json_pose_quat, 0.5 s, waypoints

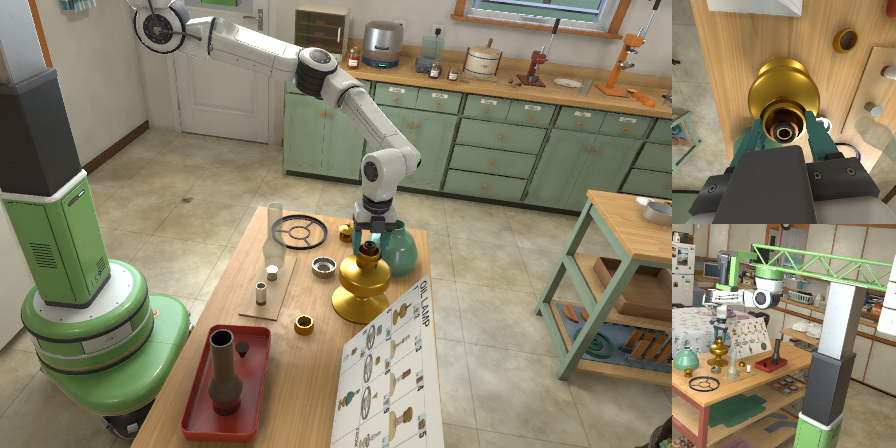R 875 -229 188, 0 0 -100, -98 -17 0, 58. Base. Camera 782 -1098 840, 0 83 -56, 99 6 9
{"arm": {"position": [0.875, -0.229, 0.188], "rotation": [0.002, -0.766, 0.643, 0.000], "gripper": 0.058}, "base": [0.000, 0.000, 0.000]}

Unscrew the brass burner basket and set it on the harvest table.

{"arm": {"rotation": [0.002, -0.989, 0.150, 0.001], "gripper": 0.048}}
